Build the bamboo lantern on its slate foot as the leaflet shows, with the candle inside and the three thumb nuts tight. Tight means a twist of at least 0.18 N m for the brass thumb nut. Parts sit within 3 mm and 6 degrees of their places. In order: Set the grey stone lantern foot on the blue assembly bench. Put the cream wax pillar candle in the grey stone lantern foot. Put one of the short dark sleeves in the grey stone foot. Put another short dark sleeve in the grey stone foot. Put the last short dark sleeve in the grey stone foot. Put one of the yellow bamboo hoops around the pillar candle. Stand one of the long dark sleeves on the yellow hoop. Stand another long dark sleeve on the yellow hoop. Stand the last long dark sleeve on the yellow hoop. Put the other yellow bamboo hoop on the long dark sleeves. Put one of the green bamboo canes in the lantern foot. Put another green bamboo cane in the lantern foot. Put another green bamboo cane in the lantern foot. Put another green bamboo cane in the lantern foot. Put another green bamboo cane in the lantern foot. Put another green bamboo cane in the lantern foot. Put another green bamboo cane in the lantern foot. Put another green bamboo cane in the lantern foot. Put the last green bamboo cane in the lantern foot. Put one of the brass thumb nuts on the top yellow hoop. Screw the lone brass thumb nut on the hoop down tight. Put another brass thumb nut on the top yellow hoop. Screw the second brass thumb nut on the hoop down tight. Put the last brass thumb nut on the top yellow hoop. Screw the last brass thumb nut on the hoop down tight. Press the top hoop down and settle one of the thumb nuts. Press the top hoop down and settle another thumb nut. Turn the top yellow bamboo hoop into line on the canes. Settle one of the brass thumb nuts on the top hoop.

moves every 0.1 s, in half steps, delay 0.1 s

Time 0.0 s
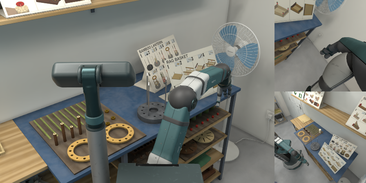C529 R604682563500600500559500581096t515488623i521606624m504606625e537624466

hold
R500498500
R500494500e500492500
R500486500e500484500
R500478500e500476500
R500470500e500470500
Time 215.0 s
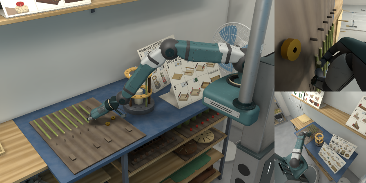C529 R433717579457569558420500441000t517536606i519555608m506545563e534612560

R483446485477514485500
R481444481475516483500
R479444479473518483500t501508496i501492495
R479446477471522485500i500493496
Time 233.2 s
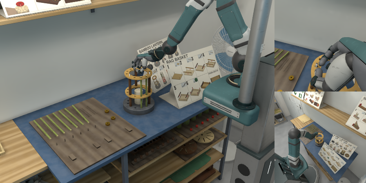C529 R492659599451585480445488583003t518534606i518561607m507543573e582548566

R455528484526472493500
R455526484524474493500
R455526482524474493500
R455526482526474493500
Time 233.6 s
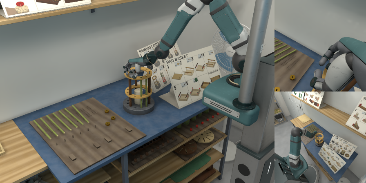C529 R483665596460591487429478567004t518533606i518561607m507543574e573553567

R455528484526474493500
R453528484526474495500
R455528482528474495500
R455528482528474495500
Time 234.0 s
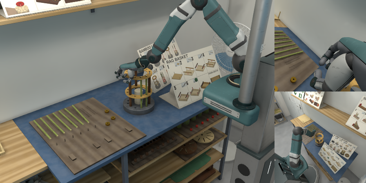C529 R473671593466594498416471547004t518532606i518561607m507543574e565559567

R455528482526474495500
R455528482526474495500
R455528482528474495500
R457528482528474495500
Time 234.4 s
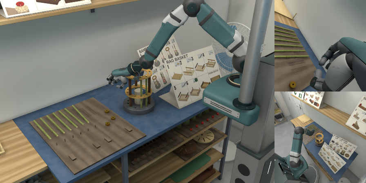C529 R464677590470595511408468524004t518532606i518561607m507543574e558566567

R457528482528476495500
R455530482528476497500
R455530482528476497500
R455530482528476497500
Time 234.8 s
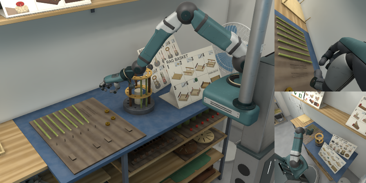C529 R454683587470592525405469499004t518532606i518561607m507543574e551574565

R457530482528476497500
R457530482530476497500
R457530482530476497500
R457530482530476499500
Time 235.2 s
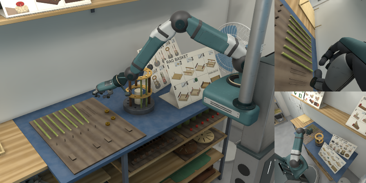C529 R445690584467586538406475476004t518532606i518561607m507543574e545583563

R457532480530476499500
R455532482530476499500
R455532482528478499500
R457532482528478499500
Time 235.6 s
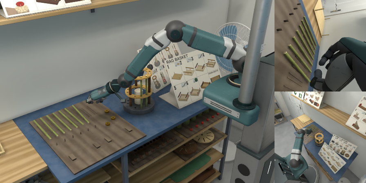C529 R435696581461577550412484455004t518532606i518561607m507543574e539593561

R459532482528478499500
R461534484528480499500
R471538487520484499500
R484540493512492499500
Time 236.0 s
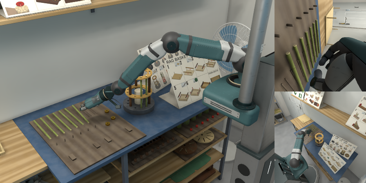C529 R426703578453566558420497440004t518532606i518561607m507543574e535606559

R494530496506496502500
hold
hold
hold
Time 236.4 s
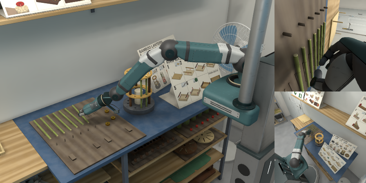C529 R423709577451563560423500436004t518532606i518561607m507543574e534613559

R500514498
R500532498
R500544498
R502544500
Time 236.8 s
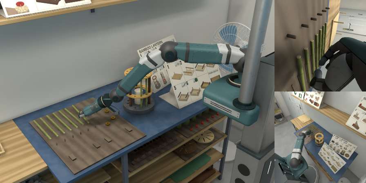C529 R423712577450563560423500436004t518532606i518561607m507543574e534616559

R502536500
R502526500
R500518500
R502514500
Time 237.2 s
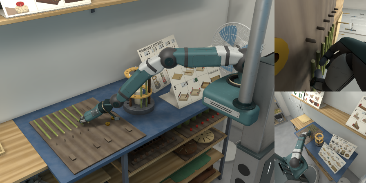C529 R423720577450563560423500436004t518532606i518561607m507543574e534623559

hold
Ri500501501
R500504500t499505500i500496501
hold
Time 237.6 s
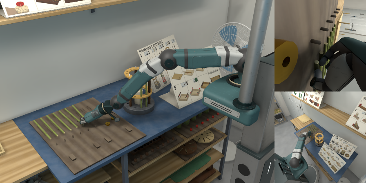C529 R424721577450563560423500436005t518532606i518561607m507543574e534624559

R500504500500500498500t500504500i501495500
Ri501495500
Ri501495500
R502504502t500501500i501495500
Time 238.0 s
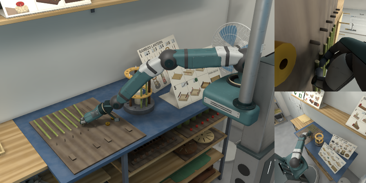C529 R423721577450563560423500436000t518537606i519556608m507543574e534624558

Rt500501498i500497498
Rt501508495i502492494m500500498
Rt502514491i503487490m500500497
Rt502516490i503486489m500500497
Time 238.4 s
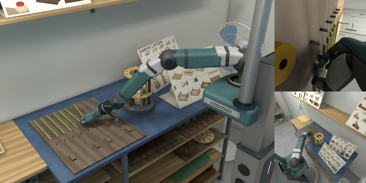C529 R423721577450563560423500436000t517536606i519555608m507543574e534624558

Rt502517490i503484489m500500497
R504504498m500500497
R508504494t503517490m500500497
R510504490500498500500m500500497
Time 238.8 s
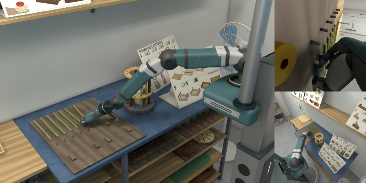C529 R424721576450563560423500436000t517536606i519555608m507543570e534624558

R513504485
R513504485m500500497
R513504487500498498500
R510504492
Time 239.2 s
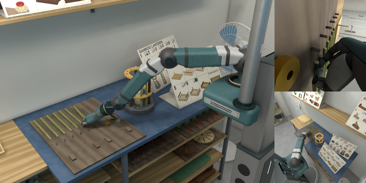C529 R426721574449563559424499435000t517537606i519555609m507543566e533622557

R506504496t503513493i503487492m500500499
Rt501505498i501495498
Rt500499500i500501500m500500501
Rt500496500i499503499
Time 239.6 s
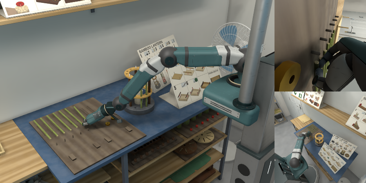C529 R427721572449563559424500435000t516537606i519555609m507543565e533621557

Rt500494501i499506499
Rt501494500i499508499m500499503
R500498500t501499500i499505500m500500506
Ri500502500m500500506
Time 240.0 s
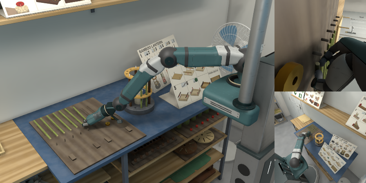C529 R427722572450563559424500435005t516532607i518560608m507543566e533621557

Rm499501505
R498504500i500499500
R496506500t501500500
R496506500m500500501
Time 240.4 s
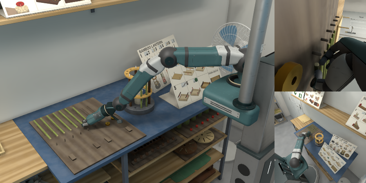C529 R427722572450563559424500435005t517532606i518562608m506543573e533621557

Rm500500501
hold
Rt500505500i501495500
hold
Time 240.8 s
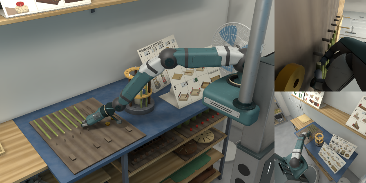C529 R426723572450563559424500435005t517532606i518562608m506543574e533622557

Ri500494500
Ri500494499
Rt501500499i501497498
Rt501506495i502491494m500500498
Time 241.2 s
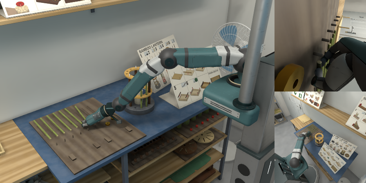C529 R426722572449563559424500435000t517536607i518558609m506543574e533622557

Rt502513491i503487490m500500497
Rt502515491i503486491m500500497
R502502500t502516491i503485491m500500497
Rm500500497
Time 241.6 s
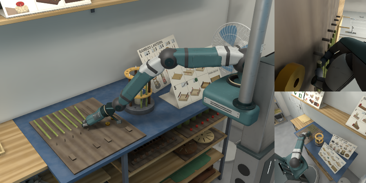C529 R426723572450563559424500435000t518536605i519556607m506543571e533622557

R500502500m500500497
Rm500500497
hold
Rm500500497
hold
R500500500
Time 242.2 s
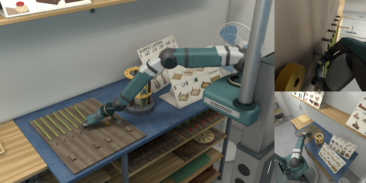C529 R426723572450563559424500435000t518536606i519556607m506543566e533622557

R498494498498500498500m500501498
R496484496494502494500
R492472492490506492500t502513492i502489493
R490464492488508491500t501509495i501493496m500501498
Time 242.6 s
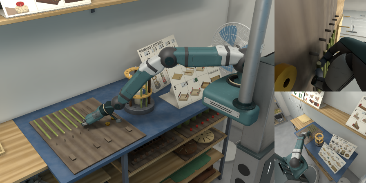C529 R426721572452566558423500436000t517535606i519556607m506544563e533621557

R485458489483510487500t501507496i500494497m500501499
R483452487479512485500
R481450483477514483500
R479446481475518483500
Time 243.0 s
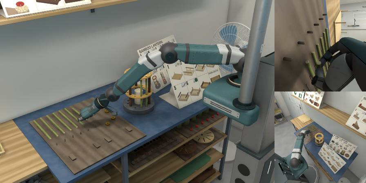C529 R423712569463578551418500442000t517536606i519556608m506545562e534615556

R477446479473520483500
R477446479473522485500
R483450477473524487500
R487454477473524489500
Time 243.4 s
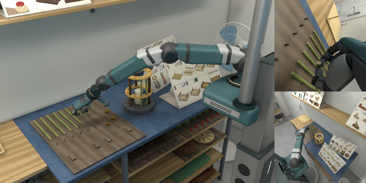C529 R419701564480590539411500455000t517536606i519556608m506545562e534614555

R493456478474526491500
R497458482476526491500
R503460486476528493500
R509466488476528495500
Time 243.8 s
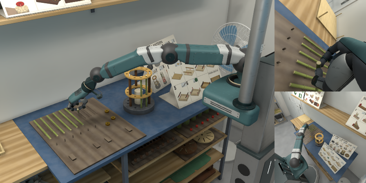C529 R418692560493597524404500473000t517536606i519556608m506545562e534615554

R512466491478528497500
R516464497478530497500
R522464503478530497500
R526466507478530499500
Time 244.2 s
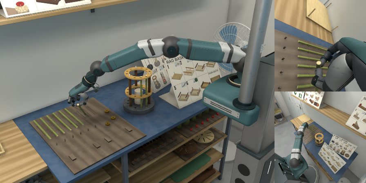C529 R422685558499600508400499495000t517536606i519556608m506545562e535607554

R526464509478530501500
R528462509478530501500
R528456509478530503500
R530450509480530505500
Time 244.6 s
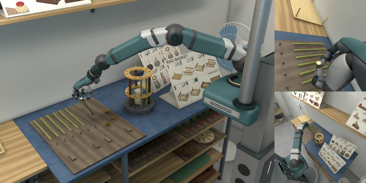C529 R427678558498600492402499518000t517536606i519556608m506545562e538594555

R530446509480528507500
R528450507482526507500
R526456507484522505500
R522462505486520503500
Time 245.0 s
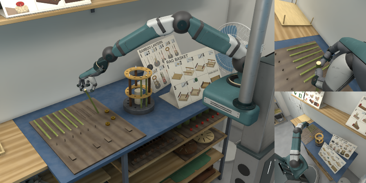C529 R433667559490597479407498537000t517536606i519556608m506545562e545580556

R518468505488516503500
R514476503490512502500
R508484504494508502500
R506490502496506500500
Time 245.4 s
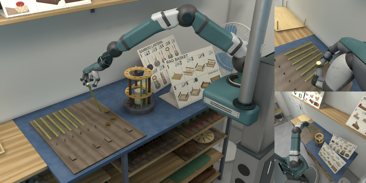C529 R437660560485595473412500547000t517536606i519556608m506545562e550573556

R504494502
hold
Rt502507496
hold
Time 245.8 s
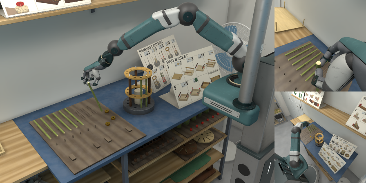C529 R437659560485595472413501549000t517536606i519556608m506545562e551571556

hold
R500494500t502508496i501493497
R500488500500500502500
R500480500
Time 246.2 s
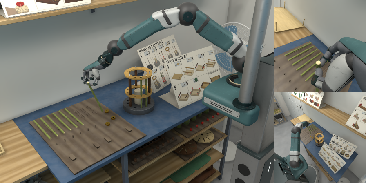C529 R437659560485595472413500549000t518536606i519556608m506545562e551571556

R502474502
R506464504500502500500
R510456506498502500500
R517450511498504500500
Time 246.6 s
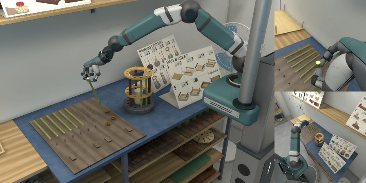C529 R438652561483594471413500549000t518536606i519556608m506545562e553569556

R521450517498506502500
R529454521496508502500
R533458524496510504500
R539464528496512504500
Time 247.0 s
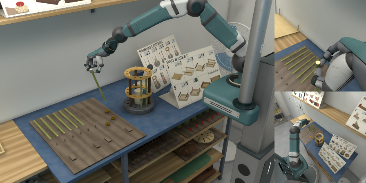C529 R443642564480593470416499554000t518536606i519556608m506545562e559562556

R544470532494512504500
R546472534494514504500
R546474534494514504500
R546474534494514504500
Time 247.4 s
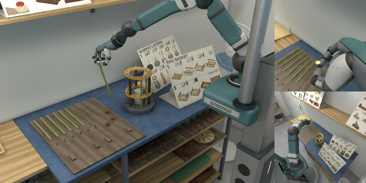C529 R451636571474591469421498562000t518536606i519556608m506545562e568555558

R544474534496512504500
R546474534496512504500
R546474534494514504500
R546474534494514504500
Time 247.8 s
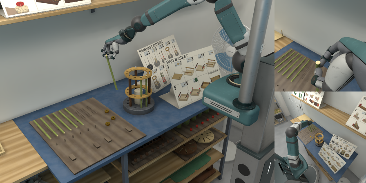C529 R461630578467589468428498569000t518536606i519556608m506545562e578549558

R546474534494514504500
R546474534494514506500
R546474536496514506500
R546474536496514504500
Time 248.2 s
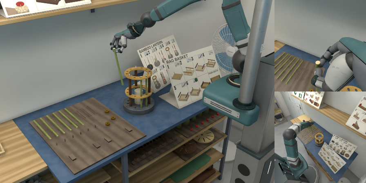C529 R470624585460586469436498577000t518536606i519556608m506545562e587544558

R546476534494514504500
R546476534494516506500
R546474534496516506500
R546474534496514506500
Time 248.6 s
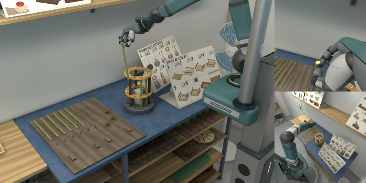C529 R479619592452583470445498583000t518536606i519556608m506545562e596541557

R544474532496514504500
R539478528496514504500
R533482524496512504500
R527490521498510504500
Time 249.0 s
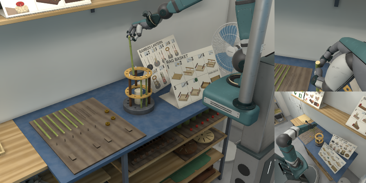C529 R488614598446580473454499589000t518536606i519556608m506545562e605539555

R521496517498506502500
R515506513498506502500
R510512510
R506516506500502500500
